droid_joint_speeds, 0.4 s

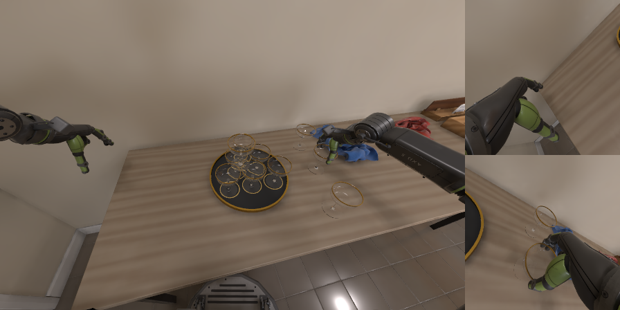R joints 71 65 -72 94 -119 61 -143, 560 -372 100, 0 0 -100, 100 -7 0, 78, tips 15 0 125, 24 92 125, 7 93 125, -10 41 65, -21 39 59. L joints 92 89 -79 113 79 -68 26, 442 420 202, 1 1 -100, -100 0 -1, 96, tips 15 12 123, 24 -105 124, 7 -106 125, -10 -40 66, -21 -40 59. Torso joints 373. Base. Head 0 45. Camera 103 1 544, 71 0 -71, 0 -100 0

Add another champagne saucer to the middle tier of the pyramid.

[0.05, 0.01, 0.02, 0.02, 0.05, 0.07, -0.04, 0.36, 0.002, 0.016, -0.003, -0.002, -0.004, -0.002, 0.000, -0.011, -0.002, 0.000, 0.000, -0.005, 0.000, 0.001, -0.004, 0.00, 0.00, 0.00, 0.00, 0.00, 0.00, 0.00, 0.00, 0.000, 0.000, 0.000, 0.000, 0.000, 0.000, 0.000, 0.000, 0.000, 0.000, 0.000, 0.000, 0.000, 0.000, 0.000, 0.000, 0.000, 0.000, 0.000, 0.00, 0.00]
